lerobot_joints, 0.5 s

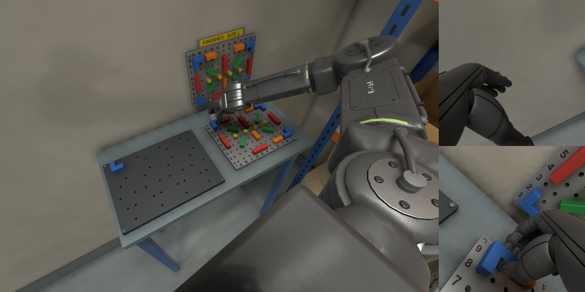R joints 85 67 -117 97 40 -35 72, 539 -373 921, 2 0 -100, 99 -13 2, 10, tips 13 28 104, 19 51 105, 6 51 105, -9 36 47, -18 35 43. L joints 143 61 -128 129 81 -67 67, 460 220 1209, 0 0 -100, -100 0 0, 81, tips 13 10 103, 18 -89 104, 3 -90 105, -11 -90 102, -24 -88 86. Torso joints 818. Base. Head -38 53. Camera 112 -47 1480, 47 -37 -80, -62 -78 0
{"right_j1.pos": 84.9, "right_j2.pos": 66.9, "right_j3.pos": -117.4, "right_j4.pos": 97.3, "right_j5.pos": 39.8, "right_j6.pos": -35.4, "right_j7.pos": 71.5, "right_grip.pos": 13, "right_thumb_x.pos": 12.8, "right_thumb_y.pos": 28.1, "right_thumb_z.pos": 104.0, "right_index_x.pos": 19.5, "right_index_y.pos": 50.8, "right_index_z.pos": 105.2, "right_middle_x.pos": 5.6, "right_middle_y.pos": 50.7, "right_middle_z.pos": 105.0, "right_ring_x.pos": -8.6, "right_ring_y.pos": 35.5, "right_ring_z.pos": 47.0, "right_little_x.pos": -18.3, "right_little_y.pos": 34.6, "right_little_z.pos": 42.7, "left_j1.pos": 143.5, "left_j2.pos": 60.8, "left_j3.pos": -128.0, "left_j4.pos": 128.9, "left_j5.pos": 81.2, "left_j6.pos": -66.8, "left_j7.pos": 67.3, "left_grip.pos": 100, "left_thumb_x.pos": 12.6, "left_thumb_y.pos": 10.3, "left_thumb_z.pos": 103.3, "left_index_x.pos": 17.7, "left_index_y.pos": -89.0, "left_index_z.pos": 104.3, "left_middle_x.pos": 3.3, "left_middle_y.pos": -89.5, "left_middle_z.pos": 105.2, "left_ring_x.pos": -10.5, "left_ring_y.pos": -90.1, "left_ring_z.pos": 102.1, "left_little_x.pos": -23.7, "left_little_y.pos": -87.9, "left_little_z.pos": 85.7, "t1.pos": 817.7, "forward.pos": 0.0, "left.pos": 0.0, "turn_left.pos": 0.0, "pan.pos": -38.5, "tilt.pos": 52.9}

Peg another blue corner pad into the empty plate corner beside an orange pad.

{"right_j1.pos": 82.6, "right_j2.pos": 66.1, "right_j3.pos": -116.9, "right_j4.pos": 96.0, "right_j5.pos": 37.4, "right_j6.pos": -34.2, "right_j7.pos": 73.6, "right_grip.pos": 0, "right_thumb_x.pos": 13.9, "right_thumb_y.pos": 42.8, "right_thumb_z.pos": 98.6, "right_index_x.pos": 18.2, "right_index_y.pos": 42.5, "right_index_z.pos": 102.4, "right_middle_x.pos": 5.0, "right_middle_y.pos": 42.5, "right_middle_z.pos": 101.6, "right_ring_x.pos": -8.8, "right_ring_y.pos": 35.3, "right_ring_z.pos": 47.1, "right_little_x.pos": -17.9, "right_little_y.pos": 34.6, "right_little_z.pos": 42.6, "left_j1.pos": 143.5, "left_j2.pos": 60.8, "left_j3.pos": -128.0, "left_j4.pos": 129.0, "left_j5.pos": 81.2, "left_j6.pos": -66.8, "left_j7.pos": 67.3, "left_grip.pos": 100, "left_thumb_x.pos": 12.6, "left_thumb_y.pos": 10.3, "left_thumb_z.pos": 103.3, "left_index_x.pos": 17.7, "left_index_y.pos": -89.0, "left_index_z.pos": 104.3, "left_middle_x.pos": 3.3, "left_middle_y.pos": -89.5, "left_middle_z.pos": 105.2, "left_ring_x.pos": -10.5, "left_ring_y.pos": -90.1, "left_ring_z.pos": 102.1, "left_little_x.pos": -23.7, "left_little_y.pos": -87.9, "left_little_z.pos": 85.7, "t1.pos": 817.7, "forward.pos": -0.1, "left.pos": -0.1, "turn_left.pos": 0.0, "pan.pos": -38.5, "tilt.pos": 52.9}
